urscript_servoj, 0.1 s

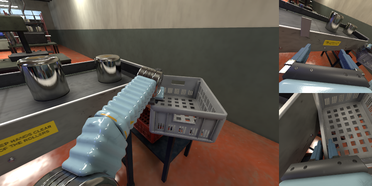R joints 101 -57 38 112 34 54 166, 370 -427 867, 39 -54 -74, -80 -59 1, 22. L joints 26 -54 5 127 54 58 121, 293 217 971, 86 -45 -23, -42 -89 19, 94. Torso joints 242. Head -40 29. Camera 40 -59 1173, 67 -57 -48, -65 -76 0
servoj([1.7703, -0.9911, 0.6675, 1.9598, 0.5984, 0.9497, 2.8944]) # right
rq_move(196) # right
servoj([0.4575, -0.9478, 0.0801, 2.2115, 0.9363, 1.0206, 2.1080]) # left
rq_move(0) # left
set_torso([0.242])
set_head([-0.7013, 0.4981])

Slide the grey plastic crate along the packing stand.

servoj([1.7728, -0.9927, 0.6660, 1.9578, 0.6001, 0.9544, 2.9023]) # right
rq_move(157) # right
